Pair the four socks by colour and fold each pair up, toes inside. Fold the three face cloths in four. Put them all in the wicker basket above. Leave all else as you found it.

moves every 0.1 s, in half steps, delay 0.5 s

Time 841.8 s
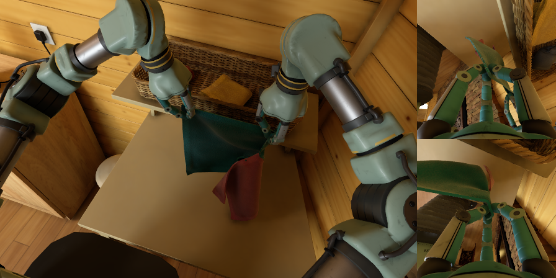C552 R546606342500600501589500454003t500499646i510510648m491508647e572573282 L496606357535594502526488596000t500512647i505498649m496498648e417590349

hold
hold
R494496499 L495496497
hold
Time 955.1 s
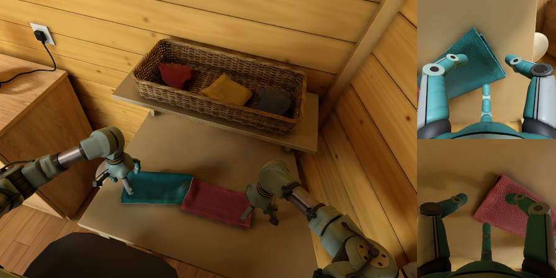C552 R556702337496600502403495524075t500454647i539523647m460523647e585622274 L440702359506600500400506506075t500545647i540477647m461477646e376661329

L500498498
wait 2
R498502498 L498504500
R498508498 L496510499e508516491
R498516498 L494518499
R498522498 L492524498
R497522497 L492526500
R498522498 L494524499
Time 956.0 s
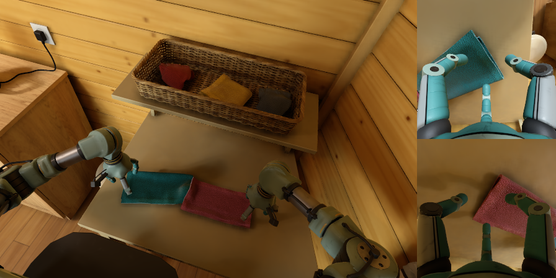C552 R556703336496600502403495526075t500454647i539523647m460523647e585622273 L439702359505600500400505505075t500545647i540477647m461477646e375661329

R498516498 L496518499
R498514498 L498514500
R498508500 L498510500
R498506500 L498508500
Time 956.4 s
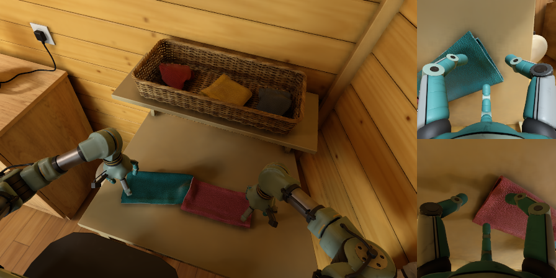C552 R556705336496600502403495526075t500454647i539523647m460523647e585623273 L439705359505600500400505505075t500545647i540477647m461477646e375663327

R498504500 L498504498
R498504498 L498504498
hold
hold
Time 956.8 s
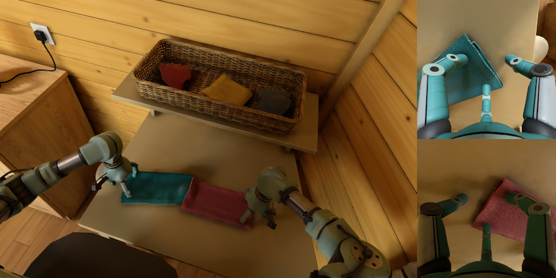C552 R556709336496600502403495526075t500454647i539523647m460523647e584625274 L438709359505600499400505505075t500545647i540477647m461477646e375666325

Ri500501500
Lm499501501
hold
Rm499501500
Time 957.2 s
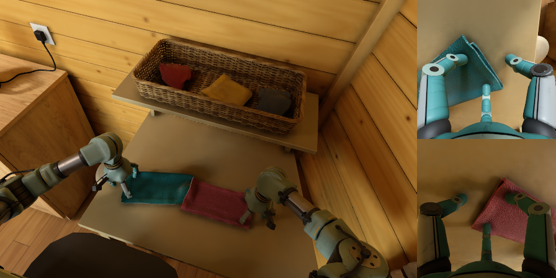C552 R556710336495600502403495526075t500454647i540522647m461523647e584626274 L438710359506600500400506505075t500545647i540477647m461477646e376666324

R498500498500500500500t500509500i493496500m507496500 Lt500491500i493504500m507504500
Rt500512500i489494500m510494500 L500500498t500488500i490506500m510506500
Rt500512500m510494500 Lt500487500i490506500m511506500
R498500498500500502500t500512500i489494500m511494500 L500500498500500500500t500489500i489506500m511507500
R497500497t500506500i495497500m506497500 L500502498500500498500t500494500i491505500m505503500
R496500499500500502500t500505500i495497500m505497500 L500502498t500496500i495503500m505503500
R496500499500500502500t500502499i498499499m502499499 L502502498500500498500t500498499i499501499m502501499
R494500499t500508498i490495497m509495497 L502500498500500498500t500493498i493504498m509505497
